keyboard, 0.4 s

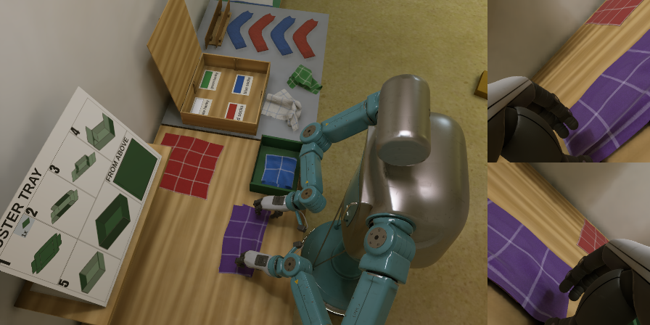R 77 1216 524, -18 98 5, -94 -19 29, 34, tips 15 22 124, 21 71 126, 4 71 125. L 21 1217 340, -18 98 5, 94 19 -29, 34, tips 15 -22 124, 21 -71 125, 4 -71 125. Base. Camera 1256, 0 85 52, 100 0 0

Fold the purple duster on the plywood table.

R> a7 r23 w2 k2 l6 L> a7 r23 w2 k2 l6
